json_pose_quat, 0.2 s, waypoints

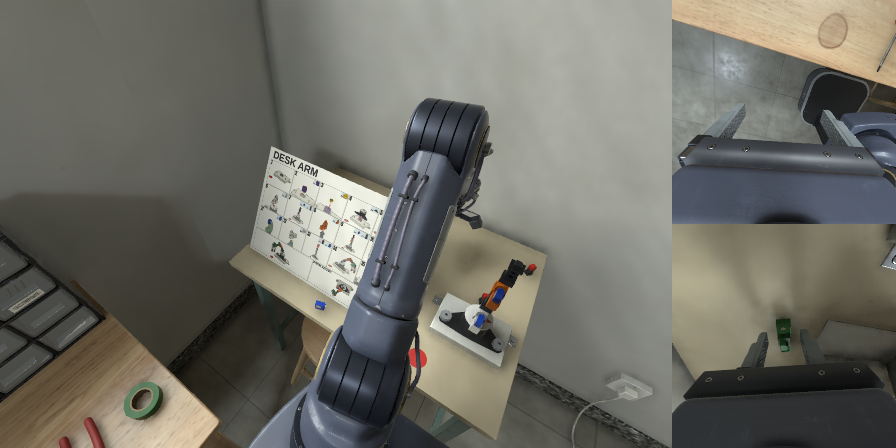R 126 -646 48, 21 6 -98, -27 96 0, 46. L 190 470 234, 0 0 -100, 17 -99 0, 110. Base. Camera 14 -66 714, 38 -56 -74, -83 -56 0
{"right": {"position": [0.126, -0.646, 0.048], "rotation": [0.107, -0.136, 0.985, 0.014], "gripper": 0.046}, "left": {"position": [0.190, 0.470, 0.234], "rotation": [0.001, 0.996, 0.084, 0.000], "gripper": 0.110}, "base": [0.000, 0.000, 0.000]}

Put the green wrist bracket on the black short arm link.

{"right": {"position": [0.131, -0.645, 0.025], "rotation": [0.107, -0.137, 0.985, 0.014]}}
